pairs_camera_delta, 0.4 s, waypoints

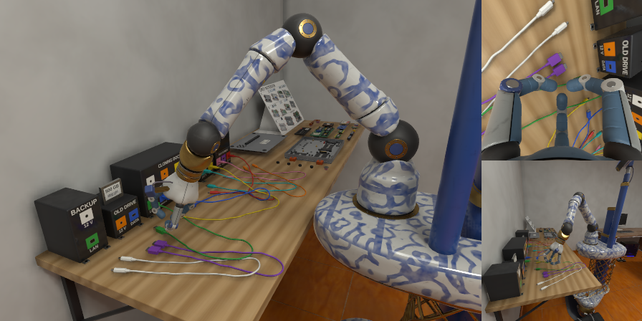R -187 154 811, -42 80 43, -22 -54 81, 17, tips 0 -17 133, 14 9 133, -14 9 133. Base. Camera 494, -4 -94 -34

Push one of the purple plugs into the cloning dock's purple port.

position x=+0 y=+37 z=-11 rotation rx=-1.0 ry=-1.5 rz=-2.0 thumb thumb_x=+0 thumb_y=-1 thumb_z=+0 index index_x=+0 index_y=+0 index_z=+0 middle middle_x=+0 middle_y=+0 middle_z=+0
